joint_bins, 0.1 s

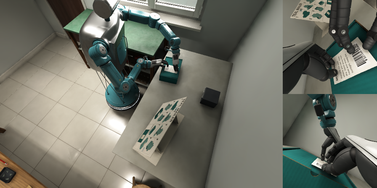R joints 40 24 -75 109 -49 -69 99, 526 -21 880, 74 24 -63, 66 -12 74, 17, tips 15 31 124, 21 63 125, 4 63 125. L joints 87 10 -92 57 99 -41 -47, 620 -34 869, 25 -1 -97, -13 99 -5, 14, tips 15 -33 124, 21 -62 125, 4 -63 125. Torso joints 271. Base. Camera 545 -870 1805, -16 49 -86, 98 21 -6

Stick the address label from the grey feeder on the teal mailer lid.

128 128 128 128 128 128 128 46 128 128 128 128 128 128 128 128 128 128 128 128 128 128 128 128 52 128 128 128 128 128 128 128 128 128 128 128 128 128
